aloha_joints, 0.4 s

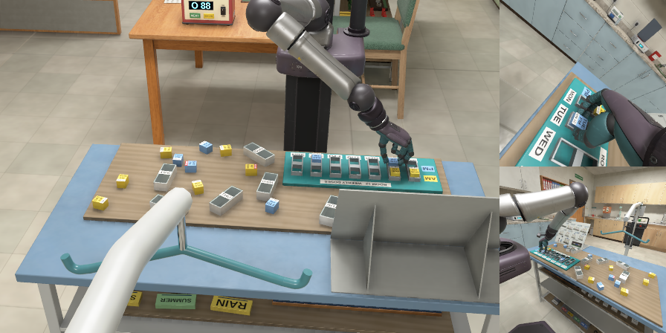R joints 22 73 57 106 -51 21 -41, 423 265 52, 0 1 -100, -3 100 1, 25, tips 15 27 125, 23 67 125, 6 67 125, -10 42 56, -22 42 51. Torso joints 722. Base. Camera 1992 23 1037, -83 -10 -55, -11 99 0
[0.387, 1.267, 0.999, 1.850, -0.883, 0.364, -0.711, 0.26, 0.015, 0.027, 0.125, 0.023, 0.067, 0.125, 0.006, 0.067, 0.125, -0.010, 0.042, 0.056, -0.022, 0.042, 0.051, 0.722, 0.000, 0.000, 0.000]

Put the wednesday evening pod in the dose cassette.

[0.397, 1.200, 1.037, 1.860, -0.841, 0.384, -0.664, 0.39, 0.015, 0.020, 0.124, 0.024, 0.073, 0.125, 0.006, 0.073, 0.125, -0.010, 0.041, 0.060, -0.021, 0.039, 0.054, 0.722, 0.000, 0.000, 0.000]
